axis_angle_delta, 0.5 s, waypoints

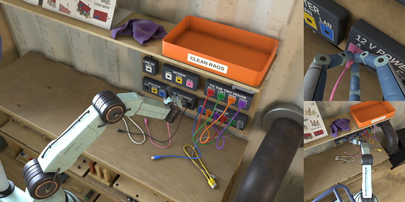R 724 -181 149, 79 33 -51, 26 -95 -19, 4, tips 0 -12 145, 3 2 142, -11 8 146. Base. Camera -348 -690 1298, 61 37 -70, 51 -86 0

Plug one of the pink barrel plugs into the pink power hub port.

position: 0.4 -0.1 -0.2; rotation: -0.07 0.06 -1.00 0.4; gripper: 0.0; thumb: 0.0 0.9 -0.5; index: -0.5 -0.3 -0.3; middle: 1.1 -1.0 -0.7
base: 0.0 0.0 0.0
